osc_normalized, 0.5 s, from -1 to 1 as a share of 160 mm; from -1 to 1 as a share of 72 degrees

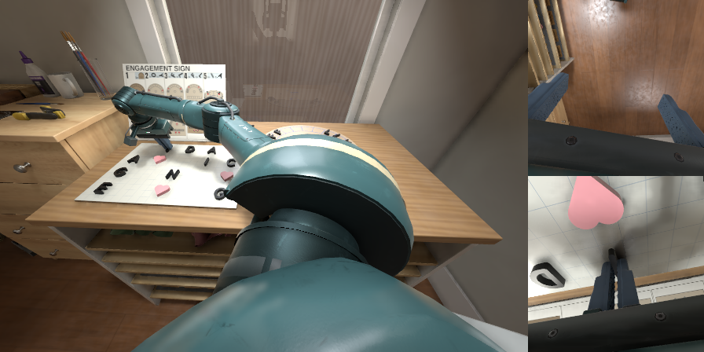R 598 -532 846, 9 -38 -92, 97 25 -1, 6. L 378 175 1136, 0 0 -100, 0 100 0, 110. Base. Head -72 40. Camera 56 -81 1197, 24 -73 -64, -95 -31 0

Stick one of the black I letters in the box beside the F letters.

[-0.160, -0.049, 0.171, -0.002, 0.006, 0.011, 1.00, 0.000, 0.000, 0.000, 0.000, 0.000, 0.000, -1.00, 0.000, 0.000, 0.000, 0.000, 0.000]
